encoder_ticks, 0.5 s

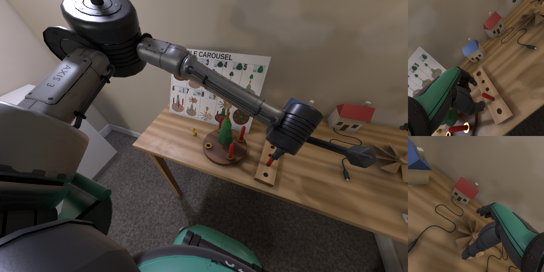R joints 101 75 -95 91 78 -52 20, 583 -419 132, 0 -1 -100, 100 0 0, 96, tips 15 -12 123, 21 106 124, 4 107 125, -13 107 122, -28 104 102. L joints 114 18 -108 118 55 -74 100, 432 -65 120, 6 -1 -100, -98 17 -6, 28, tips 15 -17 124, 15 -77 126, 6 -43 74, -10 -40 66, -21 -39 59. Torso joints 226. Base. Head 23 42. Camera 139 32 471, 58 29 -76, 38 -92 -6
3195,2902,965,3086,2938,1458,2278,96,15,-12,123,21,106,124,4,107,125,-13,107,122,-28,104,102,3348,2248,814,3395,2676,1206,3188,28,15,-17,124,15,-77,126,6,-43,74,-10,-40,66,-21,-39,59,226,0,0,2048,2308,2529

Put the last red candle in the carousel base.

3195,2903,965,3086,2938,1458,2279,96,15,-12,123,21,106,124,4,106,125,-13,107,122,-28,104,102,3292,2228,774,3376,2602,1218,3223,15,15,-25,124,15,-67,125,6,-43,74,-10,-40,65,-21,-39,59,225,0,0,2048,2308,2529
